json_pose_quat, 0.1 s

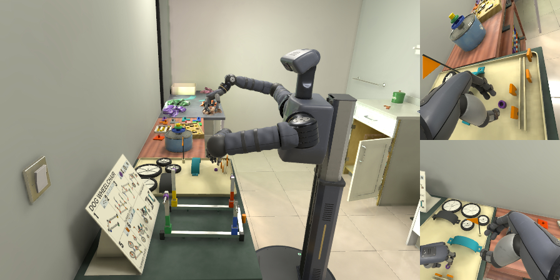R 511 -332 1126, -5 50 -87, 100 9 0, 27, tips 15 25 125, 24 68 125, 6 67 125, -10 40 66, -22 39 60. L 455 -164 863, -2 0 -100, -69 72 1, 26, tips 15 -27 125, 24 -67 126, 6 -68 125, -10 -40 66, -21 -40 60. Base. Camera 253 1254 1523, 16 -93 -35, -99 -17 1
{"right": {"position": [0.511, -0.332, 1.126], "rotation": [0.192, -0.652, -0.712, -0.175], "gripper": 0.027, "thumb": [0.015, 0.025, 0.125], "index": [0.024, 0.068, 0.125], "middle": [0.006, 0.067, 0.125], "ring": [-0.010, 0.040, 0.066], "little": [-0.022, 0.039, 0.060]}, "left": {"position": [0.455, -0.164, 0.863], "rotation": [0.008, 0.373, -0.928, -0.002], "gripper": 0.026, "thumb": [0.015, -0.027, 0.125], "index": [0.024, -0.067, 0.126], "middle": [0.006, -0.068, 0.125], "ring": [-0.010, -0.040, 0.066], "little": [-0.021, -0.040, 0.060]}, "base": [0.000, 0.000, 0.000]}

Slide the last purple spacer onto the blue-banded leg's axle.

{"right": {"position": [0.510, -0.331, 1.126], "gripper": 0.028, "little": [-0.021, 0.039, 0.060]}, "left": {"position": [0.455, -0.168, 0.859], "rotation": [0.000, 0.368, -0.930, 0.000], "thumb": [0.015, -0.026, 0.125], "little": [-0.022, -0.040, 0.059]}}
